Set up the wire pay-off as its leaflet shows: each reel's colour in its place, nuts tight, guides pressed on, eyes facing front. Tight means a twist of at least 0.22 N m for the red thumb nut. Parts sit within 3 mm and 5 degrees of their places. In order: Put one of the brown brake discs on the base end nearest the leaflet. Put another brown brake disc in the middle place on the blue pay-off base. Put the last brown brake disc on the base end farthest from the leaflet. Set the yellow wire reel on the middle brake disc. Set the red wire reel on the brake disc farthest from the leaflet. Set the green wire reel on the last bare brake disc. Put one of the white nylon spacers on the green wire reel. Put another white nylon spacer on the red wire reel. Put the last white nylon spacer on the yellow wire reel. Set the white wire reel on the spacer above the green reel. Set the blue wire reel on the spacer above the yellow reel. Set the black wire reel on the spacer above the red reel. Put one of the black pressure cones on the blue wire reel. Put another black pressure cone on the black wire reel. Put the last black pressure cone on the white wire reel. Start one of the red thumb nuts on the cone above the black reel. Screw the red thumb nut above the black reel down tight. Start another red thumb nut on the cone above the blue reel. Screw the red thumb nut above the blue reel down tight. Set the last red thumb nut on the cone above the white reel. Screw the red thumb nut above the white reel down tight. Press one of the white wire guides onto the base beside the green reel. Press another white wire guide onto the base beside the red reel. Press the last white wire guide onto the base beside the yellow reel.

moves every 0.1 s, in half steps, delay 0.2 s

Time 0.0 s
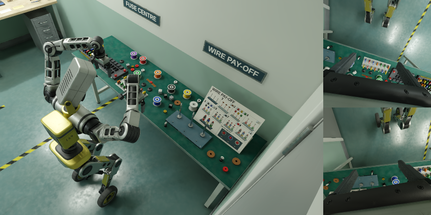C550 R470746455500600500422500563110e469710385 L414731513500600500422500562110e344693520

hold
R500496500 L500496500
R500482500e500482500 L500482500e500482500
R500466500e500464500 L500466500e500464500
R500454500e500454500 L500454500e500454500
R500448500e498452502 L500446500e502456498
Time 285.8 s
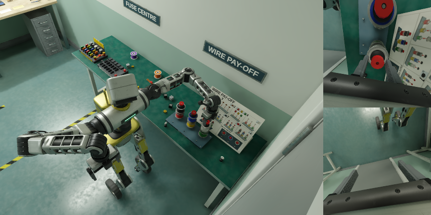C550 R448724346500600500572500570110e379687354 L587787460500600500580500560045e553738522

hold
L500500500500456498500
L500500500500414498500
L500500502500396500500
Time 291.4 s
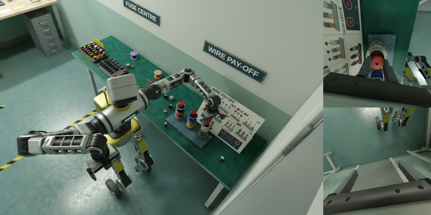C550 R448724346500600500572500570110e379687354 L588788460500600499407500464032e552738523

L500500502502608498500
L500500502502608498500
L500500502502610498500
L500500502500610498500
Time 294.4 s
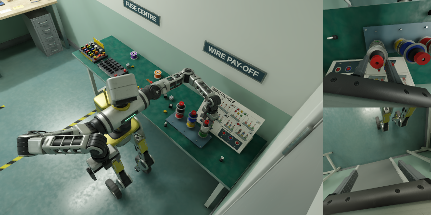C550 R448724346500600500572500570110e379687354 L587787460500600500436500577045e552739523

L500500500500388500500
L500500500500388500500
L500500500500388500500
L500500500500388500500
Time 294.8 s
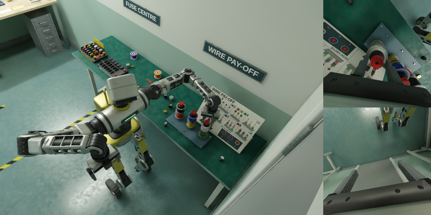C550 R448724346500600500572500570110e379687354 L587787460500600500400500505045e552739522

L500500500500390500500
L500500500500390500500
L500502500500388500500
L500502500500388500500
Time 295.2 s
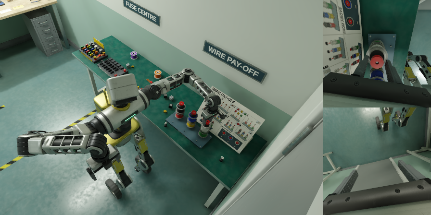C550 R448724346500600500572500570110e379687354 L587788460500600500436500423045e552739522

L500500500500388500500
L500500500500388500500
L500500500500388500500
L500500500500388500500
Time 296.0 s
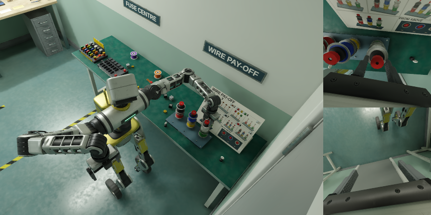C550 R448724346500600500572500570110e379687354 L587788460500600500575500434045e552739523

L500500500500390500500
L500500500500396500500
L500500500500434500500
L500500500500476502500
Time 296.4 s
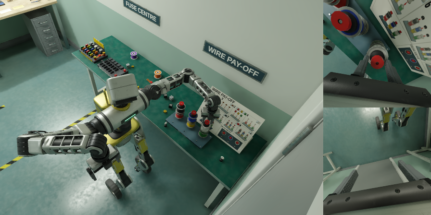C550 R448724346500600500572500570110e379687354 L587788460500600500599500515045e552739523

hold
L500500500500500500460
L500500500500500500460
L500500500500500500460
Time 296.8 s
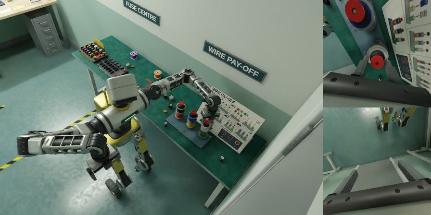C550 R448724346500600500572500570110e379687354 L587788460500600500598500520044e552739522

L500500500500500500490
L500500500500508500490
L500500500500546500490
L500500500500586500500
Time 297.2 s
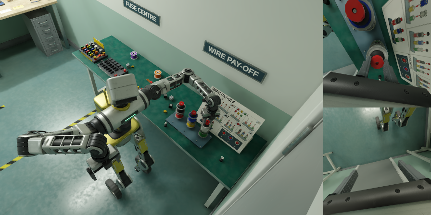C550 R448724346500600500572500570110e379687354 L588788460500600500598500518032e552739522

L500500500500604500500
L500500500500608500500
L500500500500610500500
L500500500500610500500
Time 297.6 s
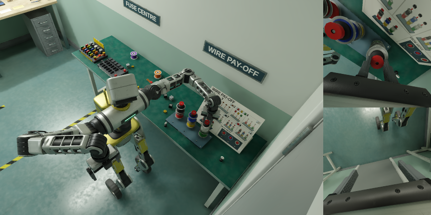C550 R448724346500600500572500570110e379687354 L588788460500600500587500450032e552739522

L500500500500610500500
L500500500500610500500
L500500500500610500500
L500500500500610500500
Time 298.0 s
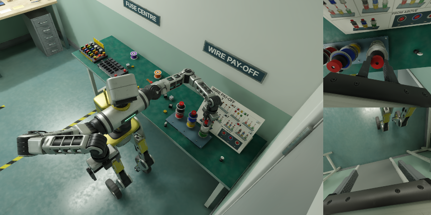C550 R448724346500600500572500570110e379687354 L588788460500600500523500403032e553740522

L500500500500610500500
L500500500500610500500
L500500500500608500500
L500500500500608500500
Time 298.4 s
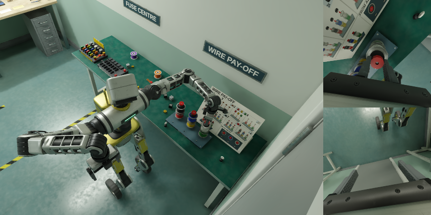C550 R448724346500600500572500570110e379687354 L588788460500600500437500422032e553740522

L500500500500610500500
L500500500500610500500
L500500500500610500500
L500500500500610500500
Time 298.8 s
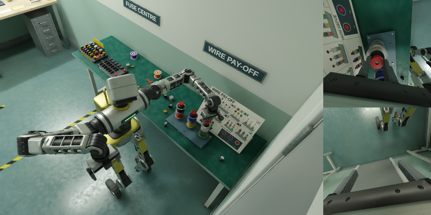C550 R448724346500600500572500570110e379687354 L588788460500600500402500481032e552740522

L500500500500610500500
L500500500500610500500
L500500500500610500500
L500500500500608500500
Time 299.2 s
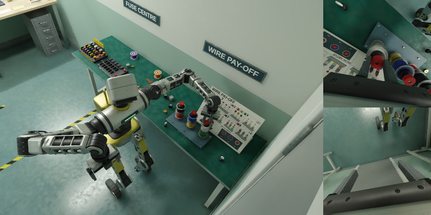C550 R448724346500600500572500570110e379687354 L588788460500600500419500558032e552739522

L500500500500608500500
L500500500500610500500
L500500500500610500500
L500500500500610500500
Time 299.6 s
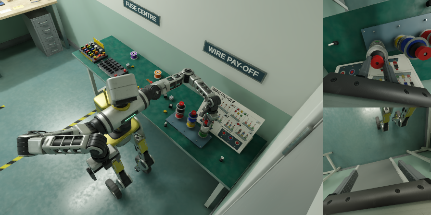C550 R448724346500600500572500570110e379687354 L588788460500600500486500599032e552739523

L500500500500610500500
L500500500500604500500
L500500500500576500500
L500500500500544500513
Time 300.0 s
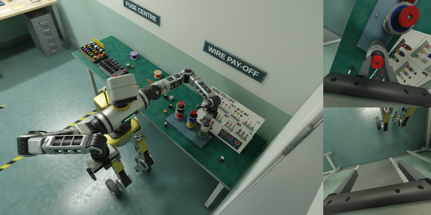C550 R448724346500600500572500570110e379687354 L588788460500600500561500580032e552739523

L500500500500518500500
L500498500
L498498500500500500500
hold
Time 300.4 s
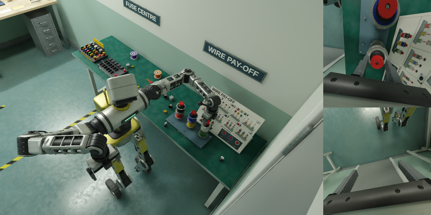C550 R448724346500600500572500570110e379687354 L588788460500600500575500566045e552739523

L500500500
hold
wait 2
L500500500500454500500
L500500500500408500500
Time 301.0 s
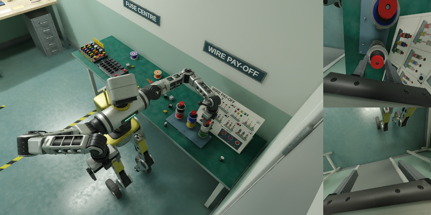C550 R448724346500600500572500570110e379687354 L587788460500600500575500566045e552739523

L500500500500390500500
L500500500500390500500
L500500500500388500500
L500500500500388500500
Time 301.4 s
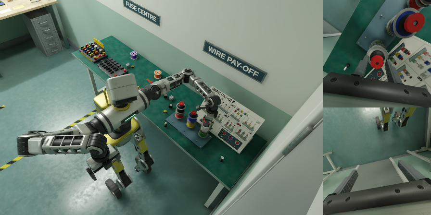C550 R448724346500600500572500570110e379687354 L587788460500600500511500599045e552739523

L500500500500388500500
L500500500500388500500
L500500500500388500500
L500500500500388500500
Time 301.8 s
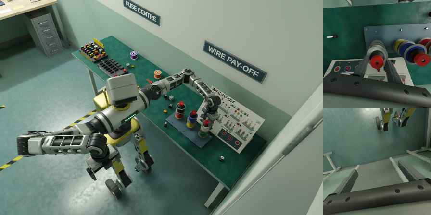C550 R448724346500600500572500570110e379687354 L587788460500600500427500568045e552740522

L500500500500388500500
L500500500500388500500
L500500500500388500500
L500500500500388500500e502492502
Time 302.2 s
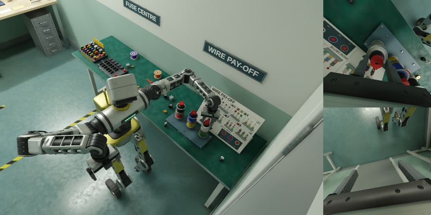C550 R448724346500600500572500570110e379687354 L587788460500600500400500493045e552740522

L500500498500388500500
L500500500500388500500
L500502500500388500500
L500500500500388500500
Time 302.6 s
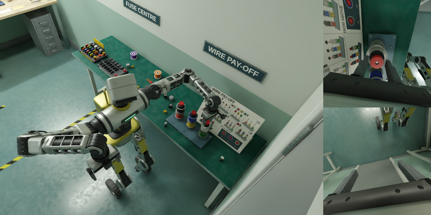C550 R448724346500600500572500570110e379687354 L587788460500600500430500428045e553739522

L500500500500388500500
L500500500500388500500
L500500500500388500500
L500500500500390500500
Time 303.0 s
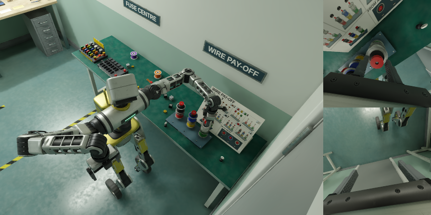C550 R448724346500600500572500570110e379687354 L587788460500600500516500401045e552739522

L500500500500390500500
L500500500502388500500
L500500500502388500500
L500500500500388500500
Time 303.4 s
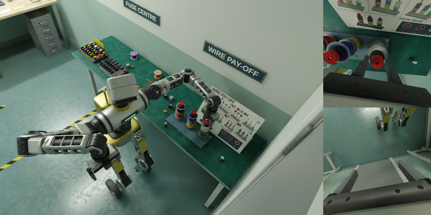C550 R448724346500600500572500570110e379687354 L587788460500600500583500444045e553739522

L500500500500388500500
L500500500500396500500
L500500500500434500500
L500500500500474500500
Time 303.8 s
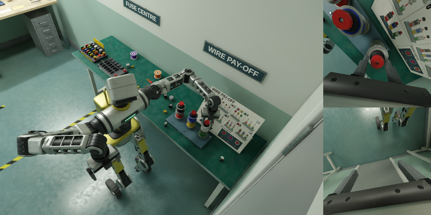C550 R448724346500600500572500570110e379687354 L587788460500600500599500511045e553739522

hold
L500500500500500500460
L500500500500502500460
L500500500500502500460
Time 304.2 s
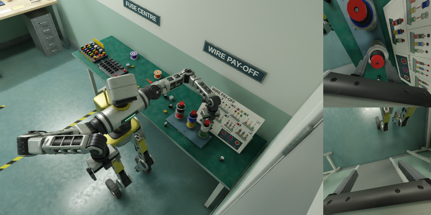C550 R448724346500600500572500570110e379687354 L587788460500600500597500523041e553739522

hold
L498500500500508500500
L498500500500544500500
L498500500500586500500
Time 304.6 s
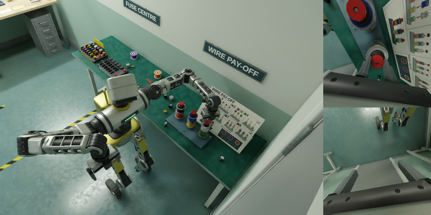C550 R448724346500600500572500570110e379687354 L588788460500600500598500520032e553739522

L500500500500606500500
L500500500500610500500
L500500500500608500500
L500500500500608500500
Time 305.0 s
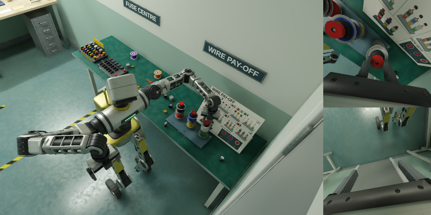C550 R448724346500600500572500570110e379687354 L587788460500600500588500452032e553739522

L500500500500610500500
L500500500500610500500
L500500500500610500500
L500500500500610500500
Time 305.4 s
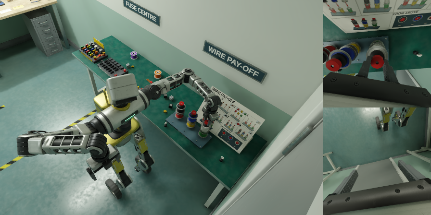C550 R448724346500600500572500570110e379687354 L587788460500600500526500404032e552739522

L500500500500610500500
L500500500500610500500
L500500500500610500500
L500500498500610500500
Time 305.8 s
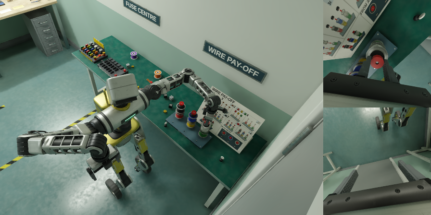C550 R448724346500600500572500570110e379687354 L587788460500600500448500414032e552739523

L500500498500608500500
L500500498500608500500
L500500498500610500500
L500500498500610500500
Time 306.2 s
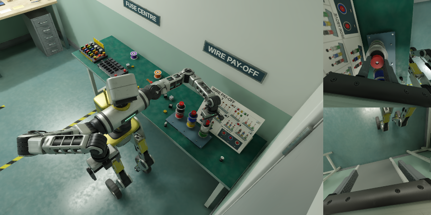C550 R448724346500600500572500570110e379687354 L587788460500600500403500478032e552739523

L498500498500610500500
L498500498500610500500
L498500498500610500500
L498500498500610500500
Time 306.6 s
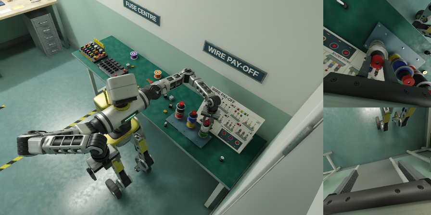C550 R448724346500600500572500570110e379687354 L588788460500600500423500563032e552739523

L498500498500610500500
L498500498500610500500
L498500500500610500500
L498500500500610500500
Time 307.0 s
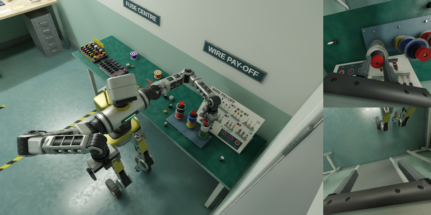C550 R448724346500600500572500570110e379687354 L588788460500600500483500598032e552739522

L498500500500610500500
L498500500500604500500
L498500500500576500500
L498500500500544500513
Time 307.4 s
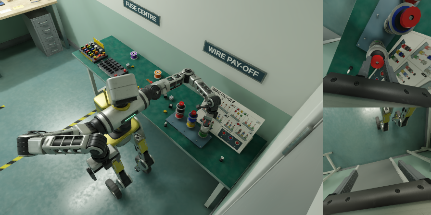C550 R448724346500600500572500570110e379687354 L588788460500600500558500581032e552739522

L498500500500520500500
L498498500
hold
hold
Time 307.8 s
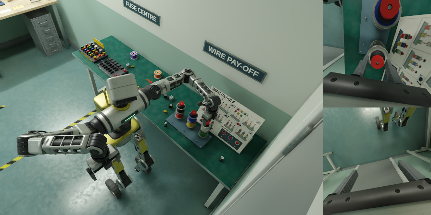C550 R448724346500600500572500570110e379687354 L587788460500600500574500568045e552739522

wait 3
L502500500500454500500
L502500500500408500500
L500500500500390500500
L500502500500388500500
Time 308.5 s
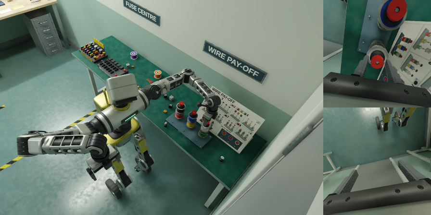C550 R448724346500600500572500570110e379687354 L588788460500600500548500588045e552739522

L500500500500388500500
L500500500500388500500
L500500500500390500500
L500502500500390500500
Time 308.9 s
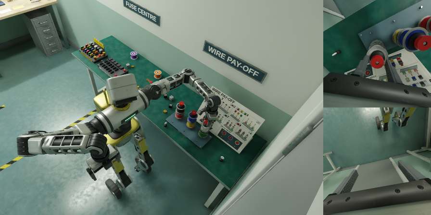C550 R448724346500600500572500570110e379687354 L587788460500600500468500595045e552740522

L500500500500388500500
L500500500500388500500
L500500500500388500500
L500500500500388500500
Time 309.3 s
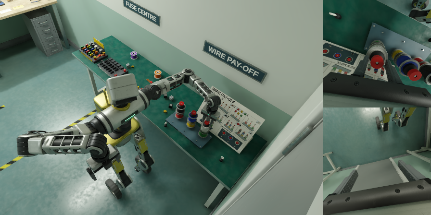C550 R448724346500600500572500570110e379687354 L587788460500600500409500541045e553740522

L500500500500388500500
L500500500500390500500
L500500500500390500500
L500500500500388500500
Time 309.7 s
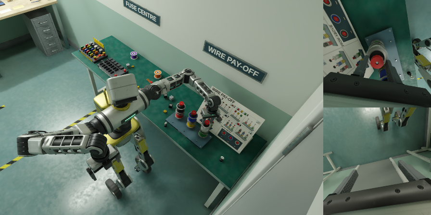C550 R448724346500600500572500570110e379687354 L587788460500600500408500461045e552740522

L500502500500388500500
L500502500500396500500
L500500500502434500500
hold
